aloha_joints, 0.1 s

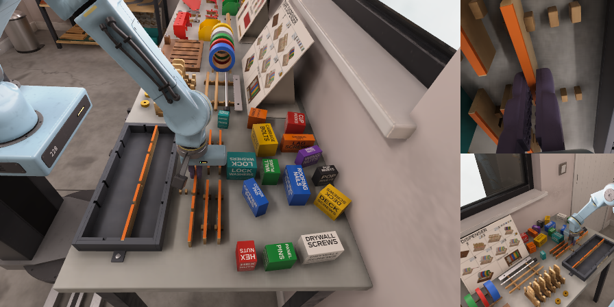R joints 22 48 12 101 -26 37 -100, 574 -126 28, 1 0 -100, -100 -1 -1, 5. Torso joints 518. Base. Camera 630 -509 510, 5 69 -73, 100 -2 6
[0.384, 0.839, 0.209, 1.760, -0.457, 0.654, -1.747, 0.07, 0.518, 0.000, 0.000, 0.000]

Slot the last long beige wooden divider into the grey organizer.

[0.390, 0.817, 0.216, 1.764, -0.459, 0.678, -1.758, 0.00, 0.518, 0.000, 0.000, 0.000]
